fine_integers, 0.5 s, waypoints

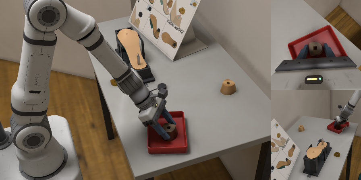R 494 -61 35, 44 -37 -82, -65 -76 0, 56. Camera 196 -874 957, 18 74 -65, 95 -30 -9
49373,-6117,3455,26449,-9698,8317,5575

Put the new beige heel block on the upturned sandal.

49265,-6025,4524,26470,-9712,8304,6985
